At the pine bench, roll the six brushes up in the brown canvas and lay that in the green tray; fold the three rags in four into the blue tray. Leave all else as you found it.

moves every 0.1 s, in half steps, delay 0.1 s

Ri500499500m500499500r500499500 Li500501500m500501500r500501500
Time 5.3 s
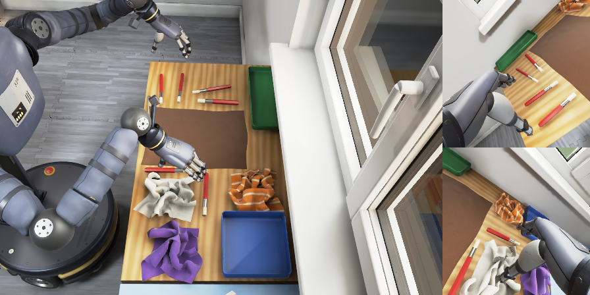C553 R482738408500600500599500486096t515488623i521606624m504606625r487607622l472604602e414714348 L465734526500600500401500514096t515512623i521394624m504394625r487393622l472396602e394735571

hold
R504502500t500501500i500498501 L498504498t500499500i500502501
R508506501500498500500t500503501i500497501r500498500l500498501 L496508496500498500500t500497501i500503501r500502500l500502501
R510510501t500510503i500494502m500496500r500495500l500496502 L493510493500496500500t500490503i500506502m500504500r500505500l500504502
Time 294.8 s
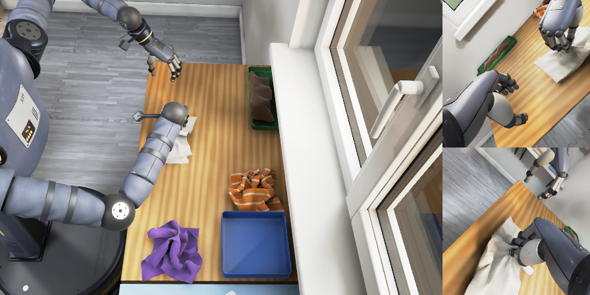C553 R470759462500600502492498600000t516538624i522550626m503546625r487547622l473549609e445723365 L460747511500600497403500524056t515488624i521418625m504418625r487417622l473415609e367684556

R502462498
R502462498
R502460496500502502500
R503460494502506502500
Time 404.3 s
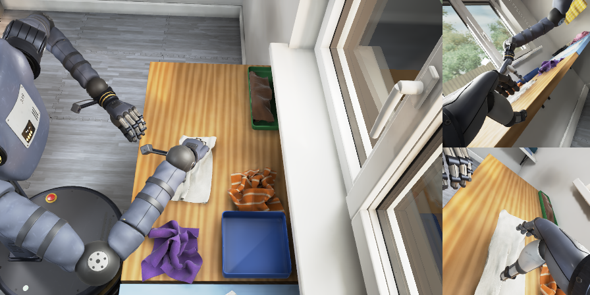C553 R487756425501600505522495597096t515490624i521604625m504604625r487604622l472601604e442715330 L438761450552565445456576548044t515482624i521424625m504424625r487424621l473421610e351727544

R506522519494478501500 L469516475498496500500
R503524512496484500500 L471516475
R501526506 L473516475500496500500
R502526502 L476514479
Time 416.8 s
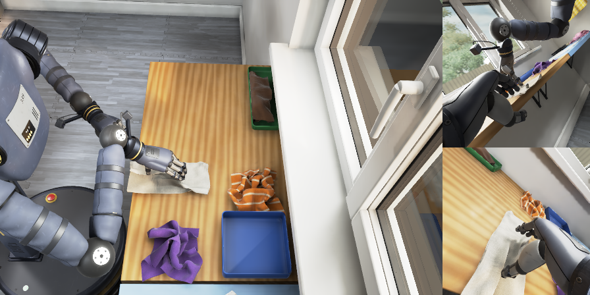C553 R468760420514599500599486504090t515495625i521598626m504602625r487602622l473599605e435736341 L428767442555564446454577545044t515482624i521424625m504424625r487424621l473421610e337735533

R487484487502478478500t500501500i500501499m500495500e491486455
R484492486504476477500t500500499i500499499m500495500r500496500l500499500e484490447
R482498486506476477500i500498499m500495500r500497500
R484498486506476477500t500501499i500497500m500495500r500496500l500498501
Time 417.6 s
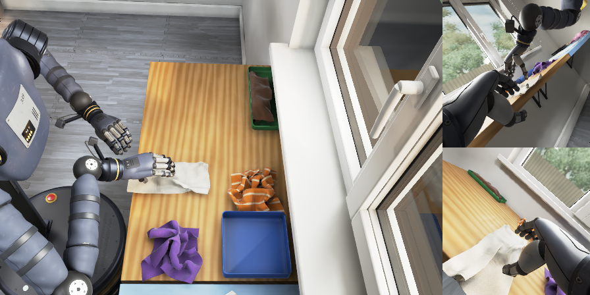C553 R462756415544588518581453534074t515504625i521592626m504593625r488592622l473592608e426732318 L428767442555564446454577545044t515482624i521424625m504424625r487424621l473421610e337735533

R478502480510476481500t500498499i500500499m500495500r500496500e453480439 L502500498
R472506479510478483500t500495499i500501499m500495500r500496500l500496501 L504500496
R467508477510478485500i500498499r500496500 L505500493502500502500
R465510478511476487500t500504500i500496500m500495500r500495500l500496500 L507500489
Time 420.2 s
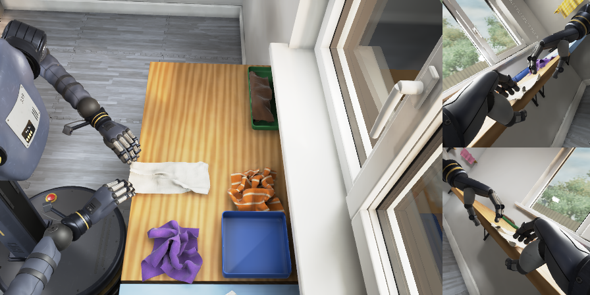C553 R437768403550568554546427550046t515516624i521577625m504578625r488578622l472580609e390724290 L437768433551569448451573548043t515482624i521425625m504424625r487424621l473422610e346745528

R522498518t500501500i500499500m500499500r500499500 L522500483502500502500t500499500i500501500l500501500
R518498516498500502500t500504500i500497500m500498500 L519500486t500497500i500502500m500501500
R511500513t500499500i500501500m500499500 L513500491t500502500i500499500
R507500505 L507500493i500499500
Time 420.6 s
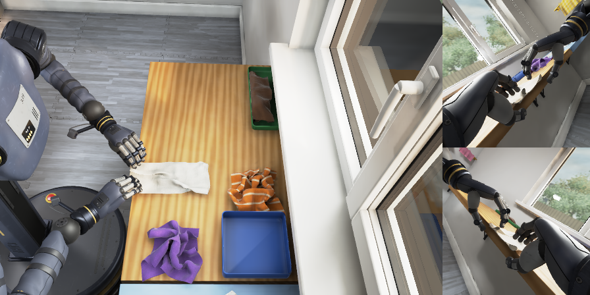C553 R442768406549570553548428551041t515519624i521575625m504576625r488577622l472579609e394727292 L441768430551570449451572549038t515479624i521426625m504426625r487425621l473423610e350749525

Rm500501500 Li500499500
hold
Rt500504500i500495500m500496500r500495500l500495500 Lt500497500i500504500m500504500r500504500l500502500
Rt500505500m500495500 Lt500496500i500505500m500505500r500505500l500503500
Ri500495500m500495500r500495500l500495500 Li500505500m500505500
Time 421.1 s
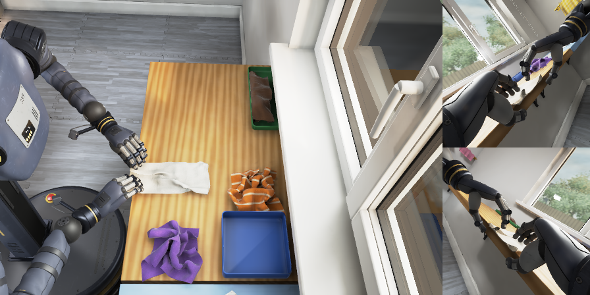C553 R442768407549570553547428551042t515518624i521575625m504576625r488576622l472578609e395728293 L442768429551570449451572549040t515481624i521426625m504427625r487425621l473423610e351750524

Rt500504500i500495500m500495500r500494500l500495500 Lt500497500i500505500m500505500r500505500l500503500
Rt500504500i500495500m500495500r500494500l500495500 Lt500497500i500505500m500505500r500505500l500503500
Rt500504500i500495500m500495500r500494500l500495500 Lt500497500i500505500m500505500r500505500l500503500
Rt500504500i500495500m500495500r500494500l500495500 Lt500497500i500505500m500505500r500505500l500504500
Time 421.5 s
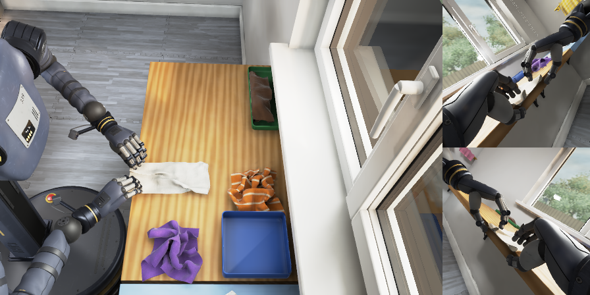C553 R442768407549570553547428551030t515524624i521568625m504569625r488569622l472571609e395728293 L442768429551569449451572549028t515476624i521433625m504433625r487432621l473427610e351750524

Rt500504500i500495500m500495500r500494500l500495500 Lt500497500i500505500m500505500r500505500l500505500
Rt500505500i500494500m500495500r500494500l500495500 Lt499497500i500505500m500505500r500505500
Rt500505500i500494500m500495500r500494500l500495500 Lt499496500i500505500m500505500r500505500l500506500
Rt500505500i500494500m500495500r500494500l500495500 Lt500496500i500505500m500505500r500505500l500506500
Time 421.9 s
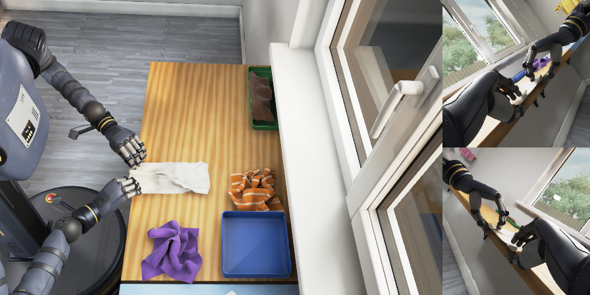C553 R442768407549570553547428551019t515529624i521562626m504563625r488561622l472565609e395728293 L442768429551570449451572549019t515473624i521439625m504440625r487438621l473432610e351750524

Rt500505500i500494500m500495500r500494500l501495500 Lt500496500i500505500m500505500r500505500l500506500
Rt500505500i500494500m500495500r500494500l501495500 Lt500496500i500506500m500505500r500505500l500506500
Rt500505500i500494500m500495500r500494499l500495500 Lt500496500i500506500m500505500r500505500l500506500
Rt500505500i500493499m500495500r500494499l500495500 Lt500496500i500506499m500506499r500505500l500506499
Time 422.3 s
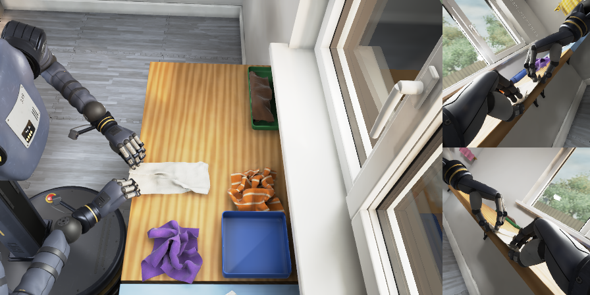C553 R442768407549570553547428551006t515535625i521555626m504556625r488554622l473559609e395728293 L442768429551569449451572549008t515468624i521445626m504445626r487444622l473440610e351750524

Rt500506500i500493498m500495500r500495500l500495500 Lt500496500i500506498m500507499r500505500l500506499
Rt500507499m500494499l500495500 Lt500495500i500505498r501505500l500506500
Rt500509499i500496499m500493499l500495500 Lt500495500m501502499r501504500
Rt501518494i499489496m500494497 L500504502t500494500l500504500
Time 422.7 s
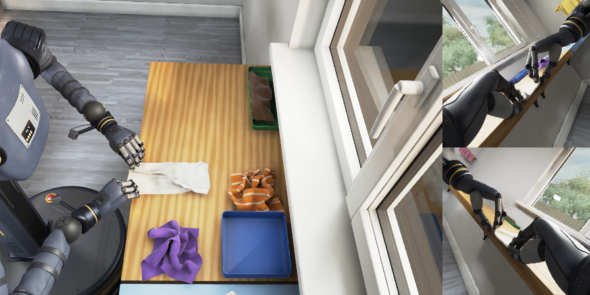C553 R442767407549569553547428551001t515536626i521552626m504553627r488548622l472553609e395728293 L442767429551569449451572549001t515465625i522450625m503448627r487450622l472447609e351750524

R500502500t503533486i498481492m501491495 Lt500493499
Rt506543476i496474487m502487492 Lt500492499i499504499
Lt501489497i499504499m500505498
Lt503475490i498512495m500510496
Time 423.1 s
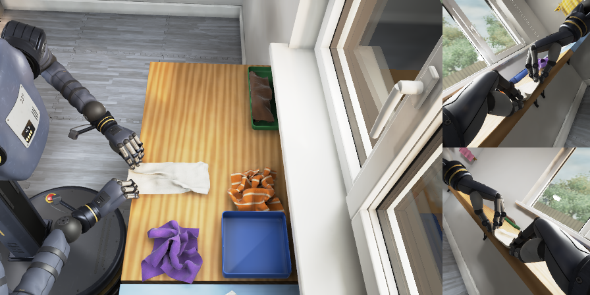C553 R442767407549569553547428551000t515539625i520551626m505553627r487548622l472549609e395728293 L442768430551569449451572549000t515463625i522449626m504447627r488453622l473451609e351750524

Lt505462480i497520490m501514493
Lt506460477i497523489m501515492
hold
hold
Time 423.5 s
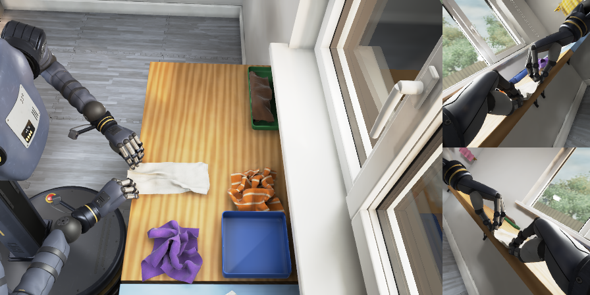C553 R442767407549569553547428551000t516540625i522551626m509554627r488548622l472549609e395728293 L442768430551569449451572549000t516458624i522448626m507448627r488453622l473451609e351750524

R500504500
Lt504463479
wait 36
R502500500 L502498500
R504494500 L504492500
R506484499 L506482499
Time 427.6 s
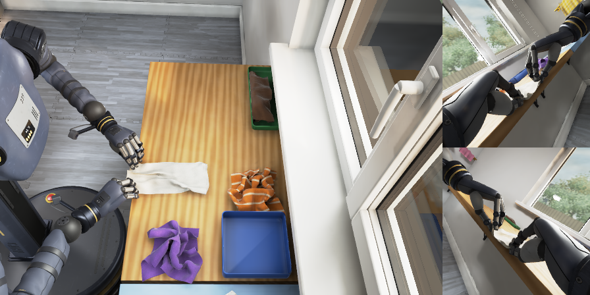C553 R442767407549569553547428551000t516540625i522551626m509554627r488548622l472549609e395728293 L442767430551569449451572549000t516458624i522447626m509448627r488453622l473451609e351750524

R510474499498502502500 L510472499
R520462500 L522460498502502502500
R532452500498500502500e528470495 L532450498502502504500
R546444499496500502500t506540477i496476488e538460496 L544442499502500504500
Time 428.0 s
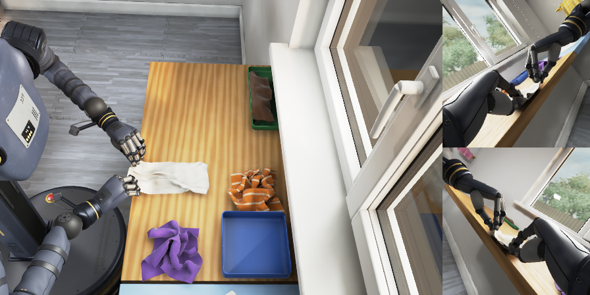C553 R445761407549570552549429551000t514540625i522551626m509554627r488547622l472549609e397725292 L444761429550570449451571550000t516457624i522447626m509448627r488453622l473451609e355751525

R554438498496500502500e542456497 L554438498504500504500
R556436500496500504500 L556436498504500504500
R556434500496500504500 L556434498504500504500
R554434498496500504500 L556434498504500504500
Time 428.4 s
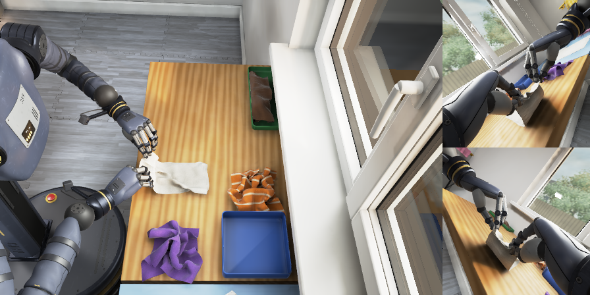C553 R456748406547573550550432553000t514540625i522550626m509554627r488547622l472549609e406716292 L455748429548573451449568552000t516457624i522447626m509448627r488453622l473451609e372753525

R554438496494500505500 L556436496505500506500
R556440496495500507500 L556438494503498506500
R556440496497502506500 L556440494503498506500
R556440494497502506500e529430509 L556440494505500506500
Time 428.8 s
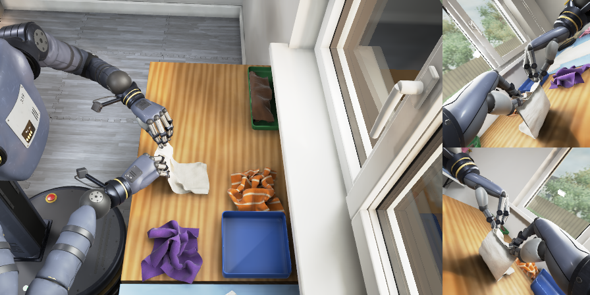C553 R468734406544576547552436556000t514540625i522550626m509554627r488547622l472549609e414703292 L468734428545576454446565554000t516457624i522447627m509448627r488453622l473451609e393751522

R556440494495500507500 L553440492505500506500
R554440494495500507500 L553440492505498506500
R554440494497502506500 L553440492505498506500
R551442488497502506500 L551442488503500506500
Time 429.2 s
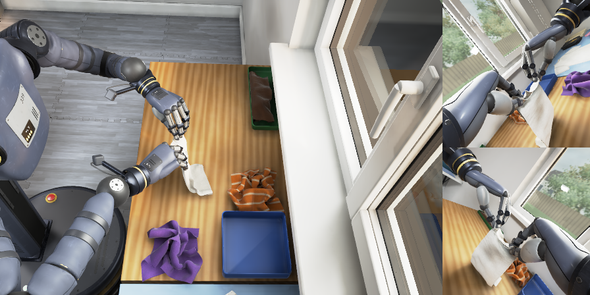C553 R480721405540580544556440557000t514540625i522550626m509554627r488547622l472549609e419687294 L480721426542580457442560556000t516457624i522447627m509448627r488453622l473451609e413743517

R546444483497502506500 L548444481503500506500
R542446475497502506500 L543448473503498506500
R539450468497500506500e486406516 L538450466503498506500
R536452462497500506500e479390524 L534452462503498506500
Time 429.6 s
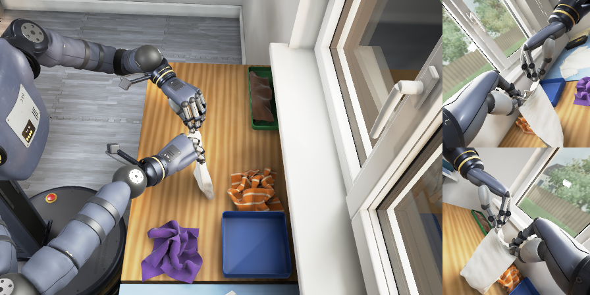C553 R491709401537583542559444558000t514540625i522550626m509554627r488547622l472549609e420671297 L490709422538583459439556557000t516457624i522447627m509448627r488453622l473451609e428734510

R532454464497502506500e474376541 L532454462503498506500
R527462471 L527464471
R521472476498502502500 L518476480500500502500
R516480480498502502500e487452528 L514482482502500502500
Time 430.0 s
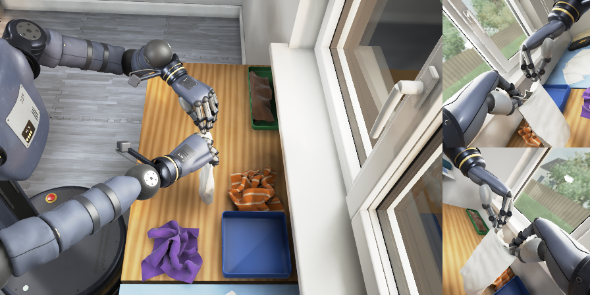C553 R498700393534585540562448559000t514540625i522550626m509554627r488547622l472549609e415647305 L497699415535585461436552557000t516457624i522447627m509448627r488453622l473451609e439725500

R514480482498502502500e493482509 L514482482
R517482474498500504500e494496501 L519480476500498502500
R524480461e493502495 L526478461
R529484451498502502500e495508489 L529482451500500502500
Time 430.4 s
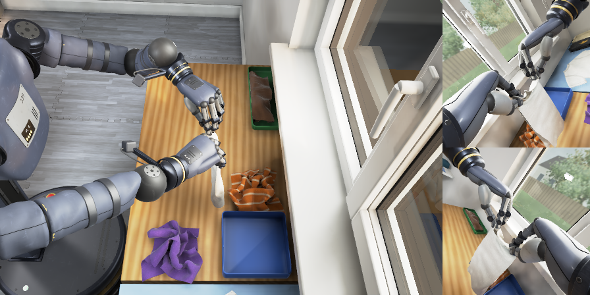C553 R501695389532586539563449559000t514540625i522550626m509554627r488547622l472549609e413640308 L501695410533586462435550557000t516457624i522447627m509448627r488453622l473451609e443721495

R530490444e496516482 L528490445e522464465
R528494443e498522480 L528494443e519460472
R528494443e500526480 L528494445i496525488e516468464
R528494443e502530480 L526494445
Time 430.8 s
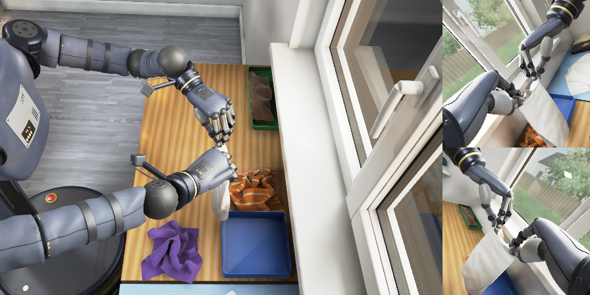C553 R508693377532587539564451559000t514540625i522550626m509555627r488547622l472549609e412644305 L507693398532587462435549558000t516457624i522447627m509448627r488453622l473451609e448713487

R528496443e504536477 L526496443
R528496443e504538479 L528496441
R526496443e506538481 L528496443
R524500447e506538483 L525500449
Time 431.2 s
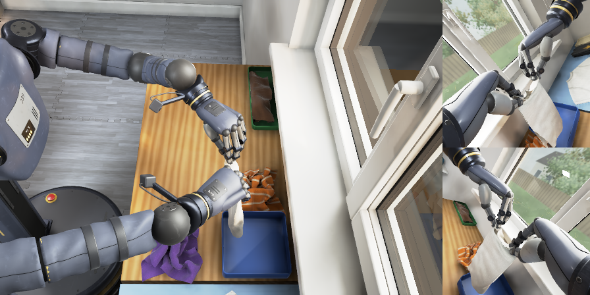C553 R514692364532587539564451559000t514540625i522550626m509554627r488547622l472549609e413651300 L514692385532587462435549558000t516457624i522447627m509448627r488453622l473451609e450708475

R519504458e507534487 L517506458
R513514470e507532489 L513514470e504484483
R508520481e505528491 L508520483e502488502
R503526492 L503524494e500502504
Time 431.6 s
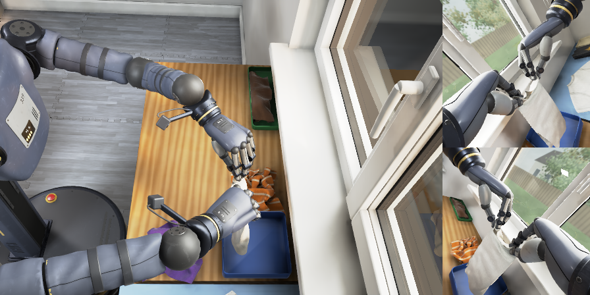C553 R518693354532587538564451559000t514540625i522550626m509554627r488547622l472549609e414659297 L518693376532587462435550558000t516457624i522447627m509448627r488453622l473451609e451704468

R501526494 L500526496
R501522494 L500522496
R500516496 L500518496
R500508498 L500510498
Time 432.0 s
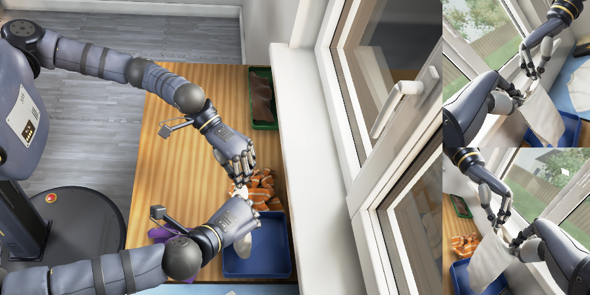C553 R519699352532587538564451559000t514540625i522550626m509555627r488547622l472549609e415663296 L519699374532586462435550557000t516457624i522447627m509448627r488453622l473451609e451706468

hold
hold
hold
hold
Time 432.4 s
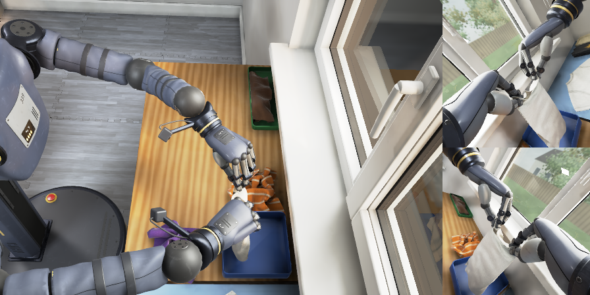C553 R519700352532587539564451559000t514540625i522550626m509555627r488547622l472549609e415663296 L519700374532586462435550557000t516457624i522447627m509448627r488453622l473451609e451707468

hold
hold
hold
hold
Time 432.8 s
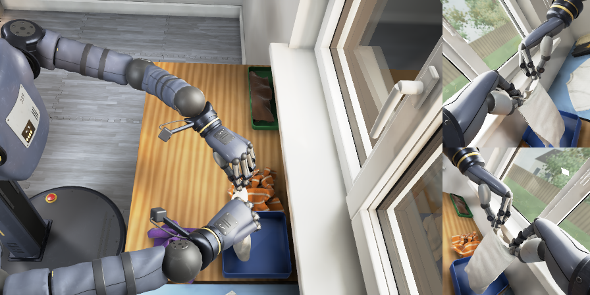C553 R519700352532587538564451559000t514540625i522550626m509555627r488547622l472549609e415663296 L519700374532586462435550557000t516457624i522447627m509448627r488453622l473451609e451707468

hold
hold
hold
hold
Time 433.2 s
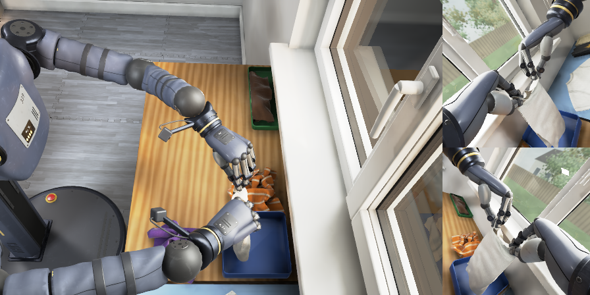C553 R519700352532587538564451559000t514540625i522550626m509555627r488547622l472549609e415663296 L519700374532586462435550557000t516457624i522447627m509448627r488453622l473451609e451707468

hold
hold
hold
hold
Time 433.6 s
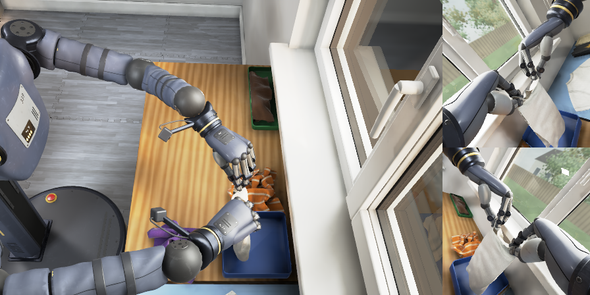C553 R519700352532587538564451559000t514540625i522550626m509555627r488547622l472549609e415663296 L519700374532586462435550557000t516457624i522447627m509448627r488453622l473451609e451707468

hold
hold
hold
hold
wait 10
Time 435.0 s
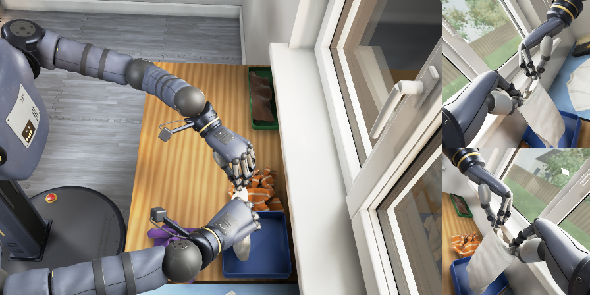C553 R519700352532587538564451559000t514540625i522550626m509555627r488547622l472549609e415663296 L519700374532586462435550557000t516457624i522447627m509448627r488453622l473451609e451707468

hold
hold
hold
hold
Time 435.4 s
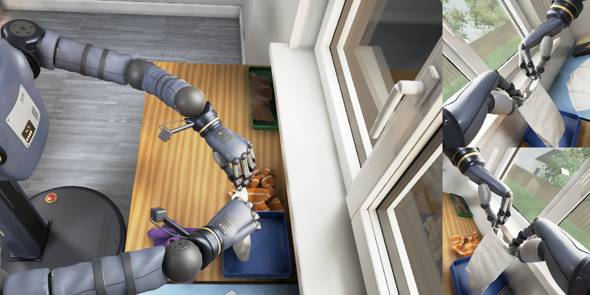C553 R519700352532587538564451559000t514540625i522550626m509555627r488547622l472549609e415663296 L519700374532586462435550557000t516457624i522447627m509448627r488453622l473451609e451707468

hold
hold
hold
hold
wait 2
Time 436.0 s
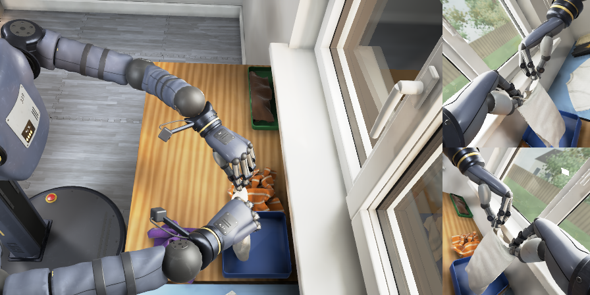C553 R519700352532587538564451559000t514540625i522550626m509555627r488547622l472549609e415663296 L519700374532586462435550557000t516457624i522447627m509448627r488453622l473451609e451707468

hold
hold
hold
hold
hold
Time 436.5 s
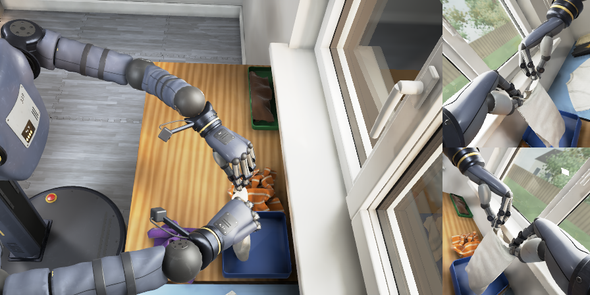C553 R519700352532587538564451559000t514540625i522550626m509555627r488547622l472549609e415663296 L519700374532586462435550557000t516457624i522447627m509448627r488453622l473451609e451707468

hold
hold
hold
hold
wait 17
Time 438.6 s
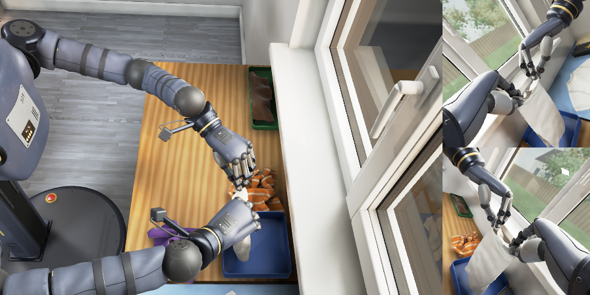C553 R519700352532587538564451559000t514540625i522550626m509555627r488547622l472549609e415663296 L519700374532586462435550557000t516457624i522447627m509448627r488453622l473451609e451707468

hold
hold
hold
hold
hold
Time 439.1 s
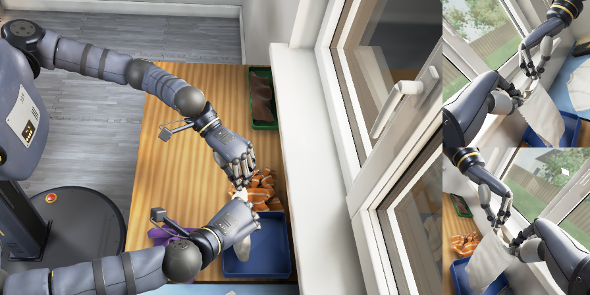C553 R519700352532587538564451559000t514540625i522550626m509555627r488547622l472549609e415663296 L519700374532586462435550557000t516457624i522447627m509448627r488453622l473451609e451707468

hold
hold
hold
hold
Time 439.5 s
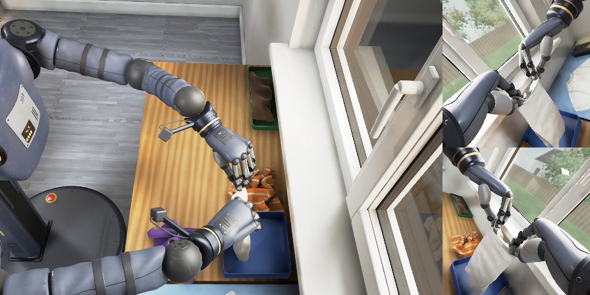C553 R519700352532587538564451559000t514540625i522550626m509555627r488547622l472549609e415663296 L519700374532586462435550557000t516457624i522447627m509448627r488453622l473451609e451707468

hold
hold
hold
R498504500 L498504500
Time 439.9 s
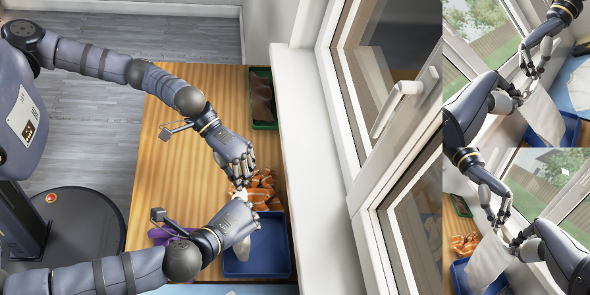C553 R519700352532587538564451559000t514540625i522550626m509555627r488547622l472549609e415663296 L519700374532586462435550557000t516457624i522447627m509448627r488453622l473451609e451707468

R496510500 L496508500
R492516501 L492514501
R490520499 L490520501
R488522499 L490522501502498500500
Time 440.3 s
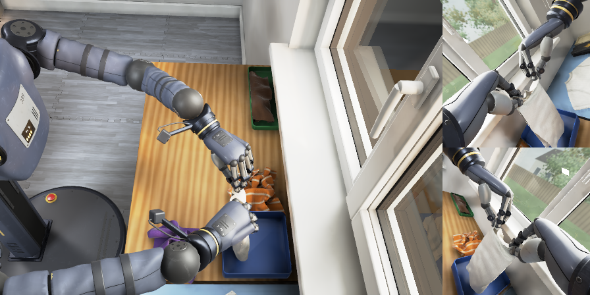C553 R518702352532587538564451559000t514540625i522550626m509555627r488547622l472549609e414664295 L517702374533586462435550557000t516457624i522447627m509448627r488453622l473451609e450708469

R490522499502500500500 L490522501
R494522499 L494522503
R498522498 L500522502
R504520500 L506520501
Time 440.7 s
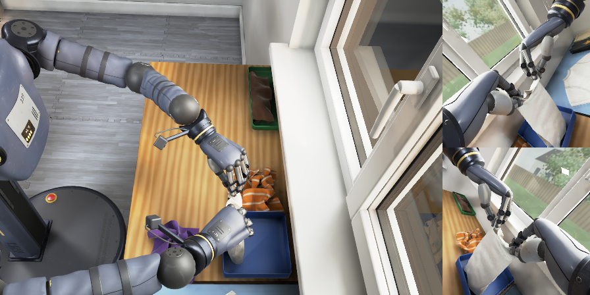C553 R516707352532586539564450559000t514540625i522550626m510555627r488547622l472549609e413667293 L516707374533587463435550557000t516457624i522447627m509448627r488453622l473451609e449712470

R510520501 L510520503
R516518500 L514518502498500498500
R520516500502500498500 L518516502
R522516500 L522516502498500498500
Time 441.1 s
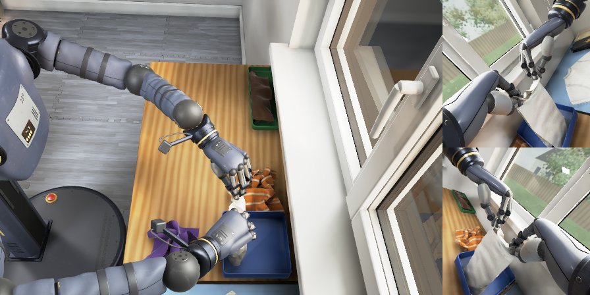C553 R519712352532586539563450559000t514540625i522550626m510555627r488547622l472549609e415670294 L519712374534586462435551557000t516457624i522447627m509448627r488453622l473451609e449714470

R522516500502500498500 L524516499
R524516499502500498500 L524518501500500498500
R524518499502500498500 L525518503498500496500
R524522501502500498500 L525522503
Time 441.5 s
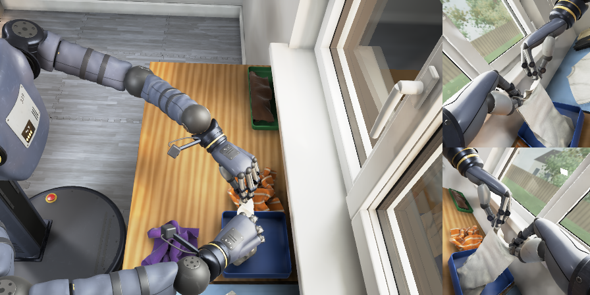C553 R524715352533585541563448558000t514540625i522550626m509555627r488547622l472549609e420674296 L524715374535585461436552556000t516457624i522447627m509448627r488453622l473451609e448714468

R526526501502500496500 L524526501498500496500
R528530499504500496500 L526528499498500496500e502494500
R526532499 L528530501498500496500e504488504
R526530501504502498500 L528530503498500496500e502492500
